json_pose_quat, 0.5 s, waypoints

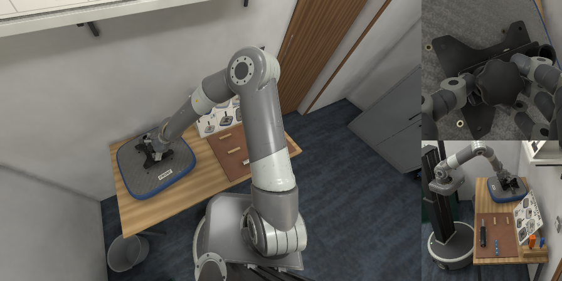R 413 509 172, 9 55 -83, 92 26 28, 46, tips 0 -31 175, 30 31 179, 0 38 179, -30 15 177. Base. Head 5 57. Camera 13 163 932, 53 5 -84, 9 -100 0
{"arm": {"position": [0.413, 0.509, 0.172], "rotation": [0.125, -0.548, -0.784, -0.264], "gripper": 0.046, "thumb": [0.000, -0.031, 0.175], "index": [0.030, 0.031, 0.179], "middle": [0.000, 0.038, 0.179], "ring": [-0.030, 0.015, 0.177]}, "base": [0.000, 0.000, 0.000], "head": [0.088, 1.003]}

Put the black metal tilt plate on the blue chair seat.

{"arm": {"position": [0.385, 0.504, 0.165], "rotation": [0.105, -0.544, -0.782, -0.285], "gripper": 0.031, "thumb": [0.000, -0.006, 0.165], "index": [0.030, 0.015, 0.173], "middle": [0.000, 0.020, 0.173], "ring": [-0.030, 0.006, 0.173]}}
